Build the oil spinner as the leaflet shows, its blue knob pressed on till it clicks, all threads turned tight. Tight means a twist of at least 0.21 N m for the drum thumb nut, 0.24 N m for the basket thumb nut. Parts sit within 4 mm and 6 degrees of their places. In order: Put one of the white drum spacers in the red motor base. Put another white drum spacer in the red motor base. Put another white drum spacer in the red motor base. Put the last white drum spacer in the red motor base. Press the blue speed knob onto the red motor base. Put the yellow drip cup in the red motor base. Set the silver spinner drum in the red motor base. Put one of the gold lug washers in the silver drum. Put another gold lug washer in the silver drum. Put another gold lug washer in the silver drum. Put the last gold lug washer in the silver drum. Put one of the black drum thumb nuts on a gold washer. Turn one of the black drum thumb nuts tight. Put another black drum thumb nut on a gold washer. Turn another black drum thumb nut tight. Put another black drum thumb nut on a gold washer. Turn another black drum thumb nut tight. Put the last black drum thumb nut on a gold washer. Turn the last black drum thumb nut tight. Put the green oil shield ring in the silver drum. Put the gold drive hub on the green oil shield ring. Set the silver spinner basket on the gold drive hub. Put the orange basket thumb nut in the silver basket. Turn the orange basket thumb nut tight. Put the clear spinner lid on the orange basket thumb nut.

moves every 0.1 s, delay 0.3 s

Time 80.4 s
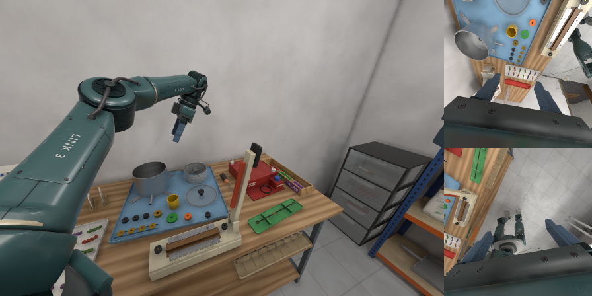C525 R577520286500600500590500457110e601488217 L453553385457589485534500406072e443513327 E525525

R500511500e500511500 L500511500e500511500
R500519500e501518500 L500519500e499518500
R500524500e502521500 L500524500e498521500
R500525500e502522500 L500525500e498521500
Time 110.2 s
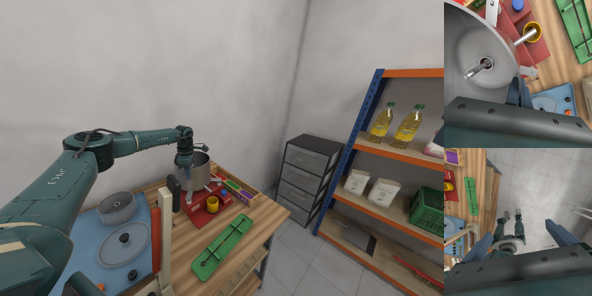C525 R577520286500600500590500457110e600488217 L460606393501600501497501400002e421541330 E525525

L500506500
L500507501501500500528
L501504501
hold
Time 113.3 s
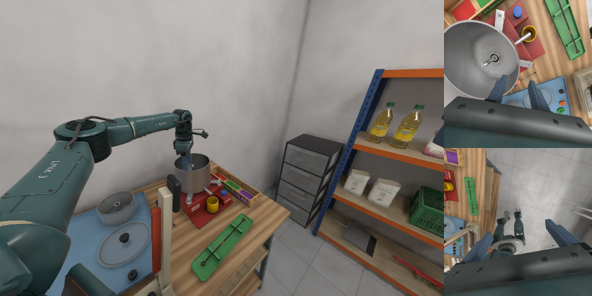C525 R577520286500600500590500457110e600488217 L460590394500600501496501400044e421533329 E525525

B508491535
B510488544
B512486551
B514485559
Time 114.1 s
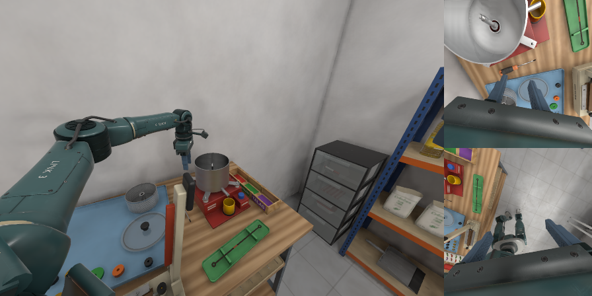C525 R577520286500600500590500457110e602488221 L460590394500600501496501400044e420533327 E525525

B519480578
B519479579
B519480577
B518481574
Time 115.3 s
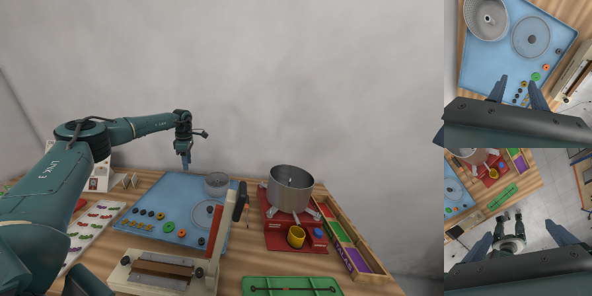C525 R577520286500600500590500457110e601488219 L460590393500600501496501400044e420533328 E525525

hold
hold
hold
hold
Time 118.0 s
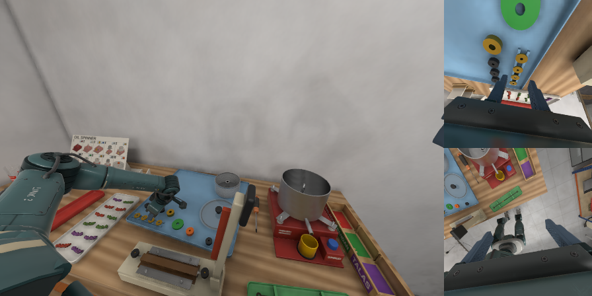C525 R577520286500600500590500457110e600488217 L423637370450585516469500405044e402550320 E525525

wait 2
L494510502
L487519504
L486522504e500513499
L487521504
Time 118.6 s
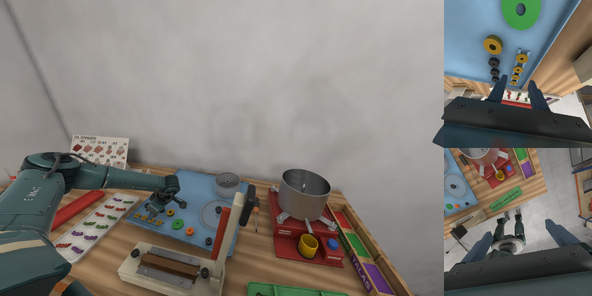C525 R577520286500600500590500457110e600488217 L424637370450585516469500405044e403550320 E525525

L489517503
L493511503
L496507502
L498505501501500500460
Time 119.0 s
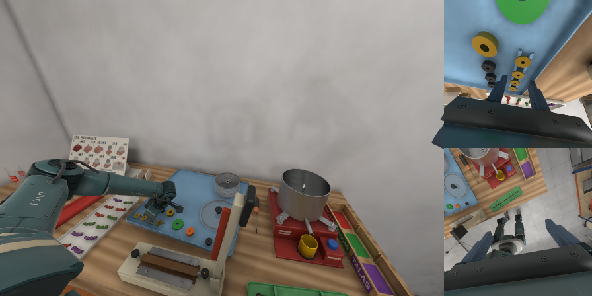C525 R577520286500600500590500457110e601488217 L418646371450585516469499405044e403554320 E525525

L499503500501500500460
L500501500500500500460
hold
L500499500
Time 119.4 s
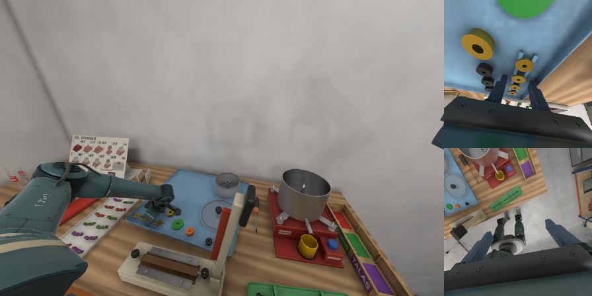C525 R577520286500600500590500457110e601488217 L416650372450585517469500405037e403556320 E525525

hold
L500497500
L503485499500498500500
L509470498500494500500
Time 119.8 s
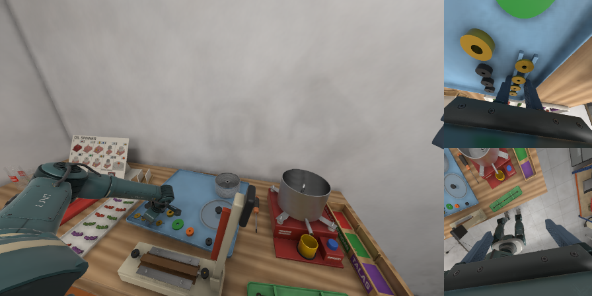C525 R577520286500600500590500457110e601488217 L416650372450585517469500405027e403556320 E525525

L523463495500483500500
L537462492500473500500
L545462491500468501500
L548463491499466501500
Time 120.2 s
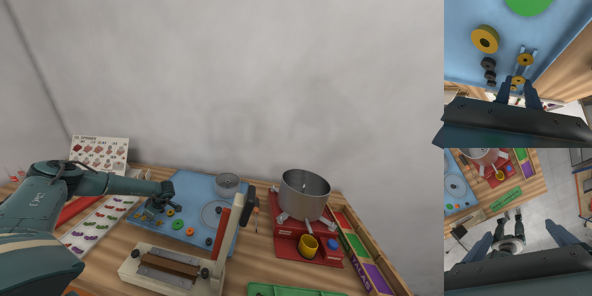C525 R577520286500600500590500457110e601488217 L419641372449585513476501403027e403553321 E525525

L549463491499465500500
L548463491500466500500e532491515
Re499501500 L548464491500467500500e530487512
L549463491500467500500e532479510
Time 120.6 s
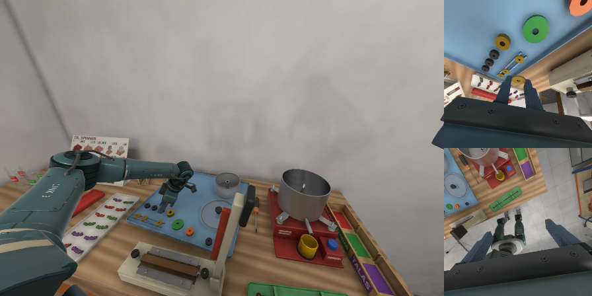C525 R577520286500600500590500457110e601488217 L438624368448585487525500403027e417550328 E525525

L550464491500466500500e531479508
L550467492500466500500e527484505
L551473493500466500500e527486504
L553478494500466500500e524490502
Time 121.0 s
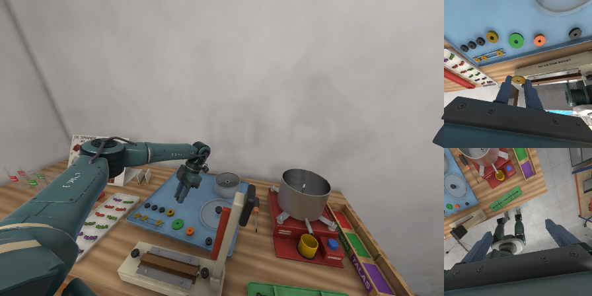C525 R577520286500600500590500457110e600487217 L457610364459585465565500424027e427544332 E525525

L555484493500466500500e520495501
L556490493500466500500e517499501
L556496495500466500500
L557502495500466500500
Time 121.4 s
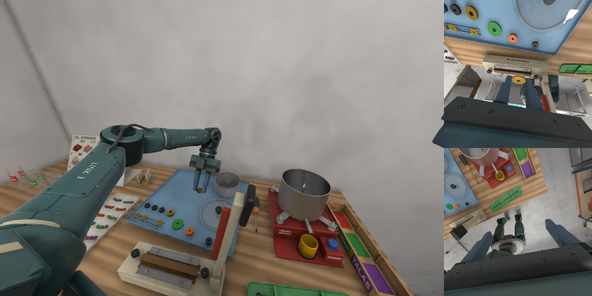C525 R577520286500600500590500457110e600487217 L483596360485585449596500473027e441538334 E525525

L558509496501466500500
L559514496501466500500
L559517496500466500500
L559519497500466499500
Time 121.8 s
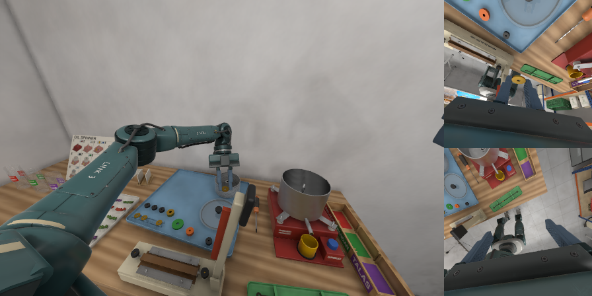C525 R577520286500600500590500457110e600487217 L505594358509584447598501518027e447538335 E525525

L559519498501466499500
L558520498501466500500
L555521498501467500500
L548522499501471500500
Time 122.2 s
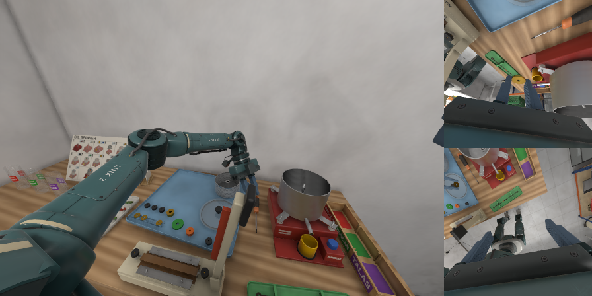C525 R577520286500600500590500457110e600487217 L535602356537584461572501569027e455542335 E525525

L531524500501481500500
L514524501501491500500
L504515501
L500506500
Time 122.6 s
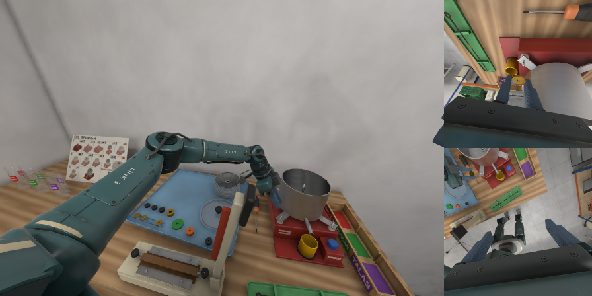C525 R577520286500600500590500457110e600487217 L555610355549585479537501593027e464543333 E525525

hold
hold
hold
L500509500
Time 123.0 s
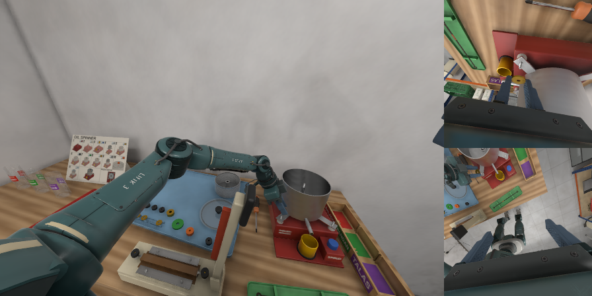C525 R577520286500600500590500457110e600487217 L559616355551585484530500595027e467546333 E525525

L501517500
L501517499
L500512500
L500509500
L500508500
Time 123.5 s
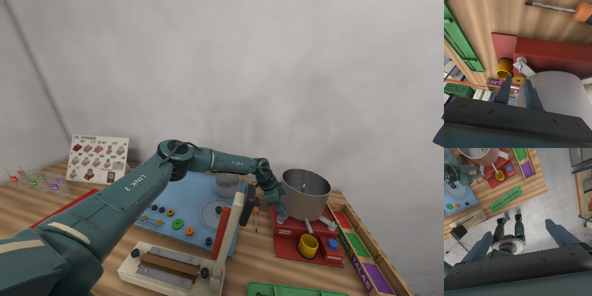C525 R577520286500600500590500457110e600487217 L559620355551585484530500595027e468548333 E525525

L500505500
hold
hold
hold
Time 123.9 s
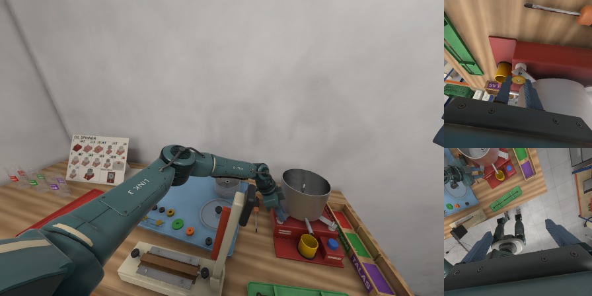C525 R577520286500600500590500457110e600487217 L560624355551585484530500595027e469551332 E525525

L500501500
L500503500500499500511
hold
hold
hold
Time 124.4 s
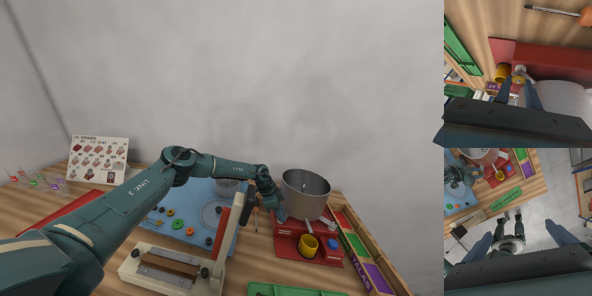C525 R577520286500600500590500457110e600487217 L559625355551585484530500595027e469551332 E525525

L500497500
L500484500
L497471499500502500506
L484470497501510501500
